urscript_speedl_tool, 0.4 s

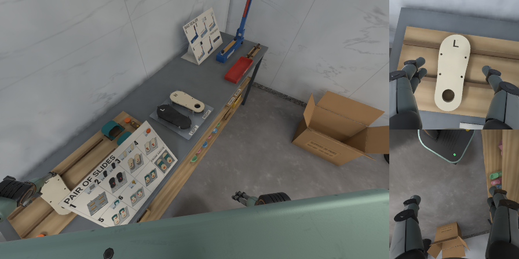R 223 722 74, -1 100 6, -63 -5 77, 126, tips 0 -75 146, 12 74 147, -12 74 147. L -663 717 164, -46 85 27, 50 0 87, 108, tips 0 64 145, 12 -62 146, -12 -62 146. Base. Camera 1649, 0 84 54, 100 0 0

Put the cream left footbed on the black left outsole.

speedl(in_tool([-0.001, 0.000, 0.000, 0.00, 0.00, 0.00]), a=5) # right
rq_move(0) # right
set_thumb([0.000, 0.000, 0.000]) # right
set_index([0.000, 0.000, 0.000]) # right
set_middle([0.000, 0.000, 0.000]) # right
speedl(in_tool([-0.027, -0.005, 0.045, 0.00, 0.00, 0.00]), a=5) # left
rq_move(36) # left
set_thumb([0.000, 0.000, 0.000]) # left
set_index([0.000, 0.000, 0.000]) # left
set_middle([0.000, 0.000, 0.000]) # left
set_base([-0.001, 0.000, 0.000])
